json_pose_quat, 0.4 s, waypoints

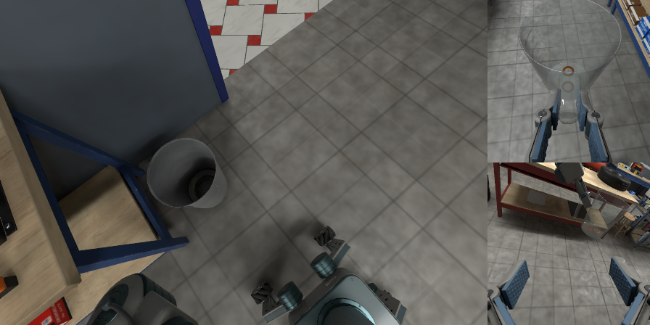R 466 -78 622, 24 91 -34, 91 -9 40, 96. L 579 204 584, 75 -11 -65, -15 -99 -1, 20. Base. Camera -7 -432 842, -11 -29 -95, -78 62 -10
{"right": {"position": [0.466, -0.078, 0.622], "rotation": [0.244, -0.526, -0.628, -0.519], "gripper": 0.096}, "left": {"position": [0.579, 0.204, 0.584], "rotation": [0.028, 0.905, -0.068, 0.418], "gripper": 0.020}, "base": [0.000, 0.000, 0.000]}

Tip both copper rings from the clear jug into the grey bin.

{"right": {"position": [0.466, -0.077, 0.622], "rotation": [0.243, -0.526, -0.629, -0.518]}, "left": {"position": [0.579, 0.206, 0.584], "rotation": [0.030, 0.904, -0.068, 0.421], "gripper": 0.001}, "base": [-0.079, -0.038, -0.255]}
